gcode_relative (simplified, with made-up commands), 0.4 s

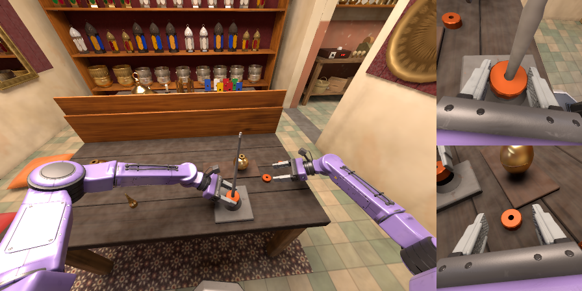R 589 -241 67, 16 85 -50, 98 -18 0, 70. L 454 -34 67, -8 -86 -50, -100 9 0, 57. Base. Head 4 41. Camera 134 6 623, 75 5 -66, 7 -100 0

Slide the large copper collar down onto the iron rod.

T2 G91 G1 X0.0 Y0.0 Z-4.2 A0.0 B0.0 C0.0 S46.8
